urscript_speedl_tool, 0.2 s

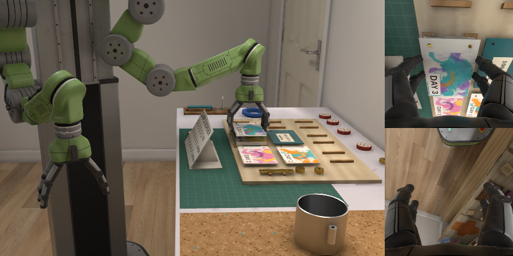R -286 460 907, 0 100 0, 88 0 47, 126, tips 18 -74 147, 18 74 147, -18 74 147, -18 -74 147. L 191 435 1360, 0 100 0, 100 0 3, 96, tips 18 56 147, 18 -55 147, -18 -55 147, -18 56 146. Base. Camera 490, 0 31 95, 100 0 0

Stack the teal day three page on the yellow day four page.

speedl(in_tool([0.000, 0.000, 0.000, 0.00, 0.00, 0.00]), a=5) # right
rq_move(0) # right
set_thumb([0.000, 0.000, 0.000]) # right
set_index([0.000, 0.000, 0.000]) # right
set_middle([0.000, 0.000, 0.000]) # right
set_ring([0.000, 0.000, 0.000]) # right
speedl(in_tool([-0.002, 0.005, 0.033, 0.00, 0.00, 0.00]), a=5) # left
rq_move(91) # left
set_thumb([0.000, 0.000, 0.000]) # left
set_index([0.000, 0.000, 0.000]) # left
set_middle([0.000, 0.000, 0.000]) # left
set_ring([0.000, 0.000, 0.000]) # left
set_base([0.000, 0.000, 0.00])
